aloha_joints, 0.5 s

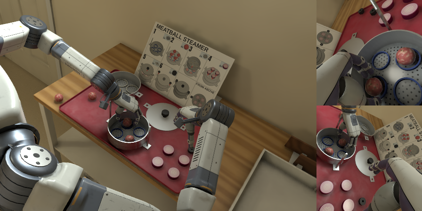R joints 58 50 -49 93 91 -74 -36, 569 -219 208, 0 0 -100, 37 93 0, 96, tips 15 -12 123, 23 106 124, 6 106 125, -10 40 66, -21 39 60. L joints 69 35 -98 98 45 -42 39, 539 47 36, 0 1 -100, -74 67 0, 48, tips 15 -15 125, 24 -78 126, 7 -78 125, -10 -41 66, -21 -39 59. Torso joints 799. Base. Camera 26 -568 952, 53 47 -71, 75 -65 12
[1.201, 0.606, -1.714, 1.718, 0.791, -0.729, 0.681, 0.50, 0.015, -0.015, 0.125, 0.024, -0.078, 0.126, 0.007, -0.078, 0.125, -0.010, -0.041, 0.066, -0.021, -0.039, 0.059, 1.005, 0.868, -0.855, 1.617, 1.588, -1.299, -0.621, 1.00, 0.015, -0.012, 0.123, 0.023, 0.106, 0.124, 0.006, 0.106, 0.125, -0.010, 0.040, 0.066, -0.021, 0.039, 0.060, 0.799, 0.000, 0.000, 0.000]

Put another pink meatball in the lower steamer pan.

[1.402, 0.706, -1.710, 1.848, 1.085, -0.777, 0.491, 0.50, 0.015, -0.014, 0.124, 0.024, -0.078, 0.126, 0.007, -0.078, 0.126, -0.010, -0.041, 0.066, -0.021, -0.039, 0.059, 1.008, 0.867, -0.855, 1.617, 1.588, -1.301, -0.618, 1.00, 0.015, -0.012, 0.123, 0.023, 0.106, 0.124, 0.006, 0.106, 0.125, -0.010, 0.040, 0.066, -0.022, 0.039, 0.061, 0.798, 0.000, 0.000, 0.000]
